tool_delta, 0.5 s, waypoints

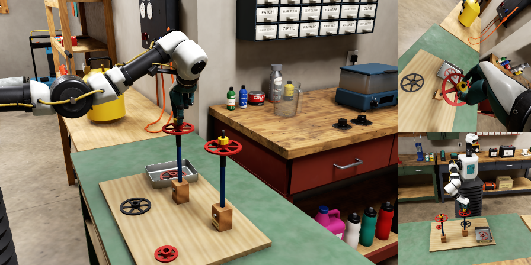R -68 346 1037, -1 100 0, -28 0 96, 15, tips 15 25 124, 15 68 125, 6 43 74, -10 41 66, -21 39 59. Base. Camera 650, 0 35 94, 100 1 0

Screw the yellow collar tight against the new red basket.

R500500500500500521485t501513497i502485497m500500497r500500497l500500498 B500500500
